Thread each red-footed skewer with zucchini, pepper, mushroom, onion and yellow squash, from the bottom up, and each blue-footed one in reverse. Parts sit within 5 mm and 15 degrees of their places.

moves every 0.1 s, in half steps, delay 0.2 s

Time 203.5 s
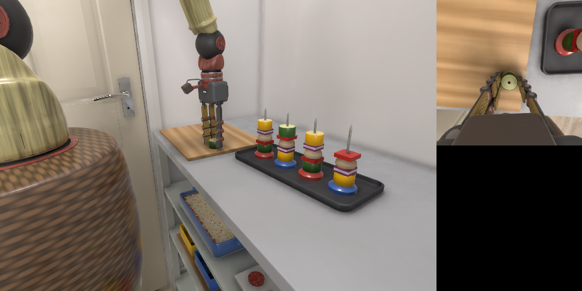C520 R496562435500600500554500416039e457405392

hold
R500492497
R500470497
R502442494
R511412486
R521398473
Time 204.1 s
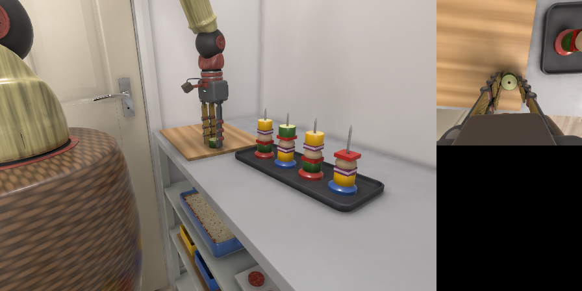C520 R495560435500600500554500416038e456403392

R536394465
R544400454
R553408445
R561418439
R569438429
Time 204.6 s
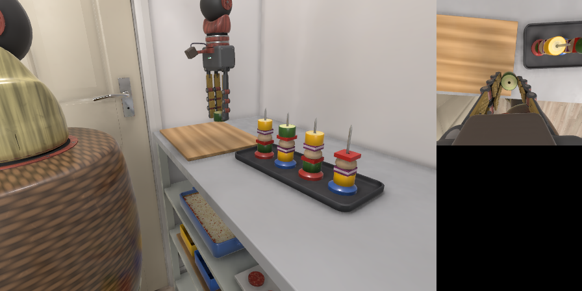C520 R503534427500600501554501416038e447390375

R576460423
R581480416
R584492416
R584498413
R584498413
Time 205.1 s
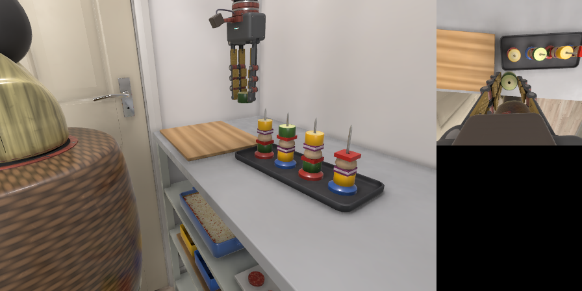C520 R521523409499600501554501416038e451389367

R581498414
R583498415
R583500415
R583500415
R581502416
